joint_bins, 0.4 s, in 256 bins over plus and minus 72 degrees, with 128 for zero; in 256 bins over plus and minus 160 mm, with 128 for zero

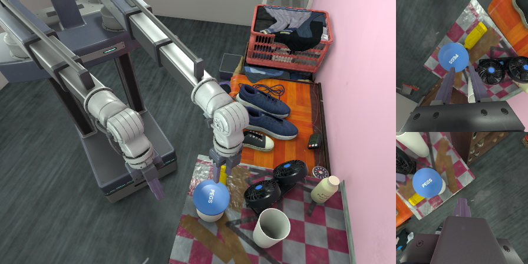R joints -13 131 115 -2 -72 10, 754 -14 289, 31 4 -95, 6 -100 -2, 0. L joints 1 166 166 2 -87 2, 794 170 277, 5 -4 -100, -5 100 -4, 34. Torso joints 606. Camera 1034 -57 912, -52 31 -80, 53 85 -1

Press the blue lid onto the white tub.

125 165 165 137 111 126 1 134 123 123 132 132 126 0 128
